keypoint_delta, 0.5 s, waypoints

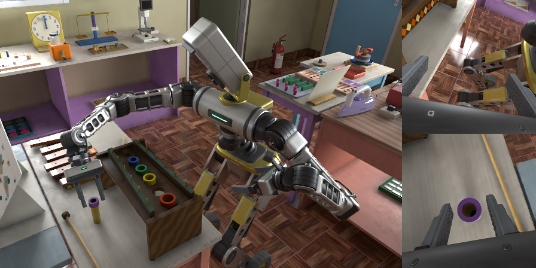R -320 741 755, 35 78 -52, -83 0 -56, 48. L 170 651 775, -61 52 60, 69 -3 73, 110. Base. Camera 1599, 2 53 85, 100 -4 0

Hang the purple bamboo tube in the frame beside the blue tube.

R500500500467500477533500522 B500500500
